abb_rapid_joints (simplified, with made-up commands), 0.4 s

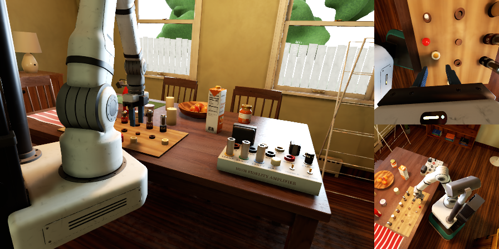R joints -42 15 136 -1 29 110, 322 236 103, 0 -1 -100, 91 40 -1, 46. Torso joints 437. Base. Camera -117 -536 400, 65 69 -32, 74 -67 6
MoveAbsJ [-42.4,15.4,135.6,-1.1,29.5,109.5], v10, fine, tool0;
g_MoveTo 45.6;
Set_torso [436.5];
Set_base [0.0,0.0,0.0];

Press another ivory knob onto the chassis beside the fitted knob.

MoveAbsJ [-44.6,23.1,135.9,-0.3,21.3,111.0], v150, fine, tool0;
Set_base [0.1,0.0,0.0];
